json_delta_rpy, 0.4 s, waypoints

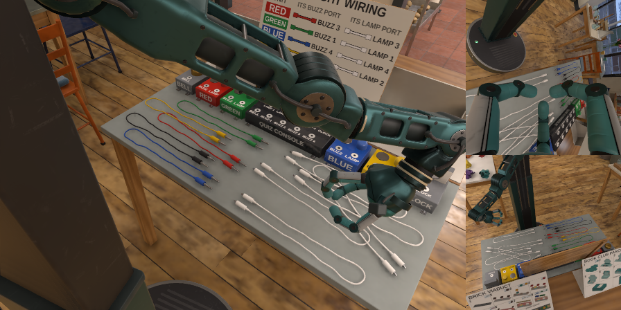R 242 -341 221, -7 78 -63, 79 42 44, 23, tips 0 -20 136, 17 10 136, -17 10 136. Base. Camera -236 -332 781, 65 28 -70, 40 -92 1

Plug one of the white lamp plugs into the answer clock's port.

{"arm": {"position": {"x": -3.7, "y": 0.2, "z": 1.1}, "rotation": {"roll": -0.3, "pitch": -0.3, "yaw": -0.2}, "thumb": {"thumb_x": 0.0, "thumb_y": -0.5, "thumb_z": -0.4}, "index": {"index_x": 0.1, "index_y": -0.6, "index_z": -0.1}, "middle": {"middle_x": 0.3, "middle_y": -0.4, "middle_z": -0.4}}, "base": {"forward": 30.3, "left": -0.5, "turn_left": -1.7}}
